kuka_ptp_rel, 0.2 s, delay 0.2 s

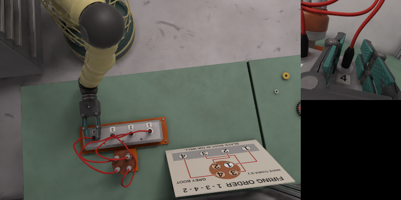R joints 110 22 -25 120 -154 -92 19, 547 -715 108, 56 -83 0, -83 -56 1, 31. Torso joints 709. Camera 779 -642 1175, -8 16 -98, 89 45 0

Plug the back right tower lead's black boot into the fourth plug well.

PTP_REL {A1 -0.36, A2 -2.96, A3 -1.09, A4 2.41, A5 1.87, A6 -0.12, A7 2.86}
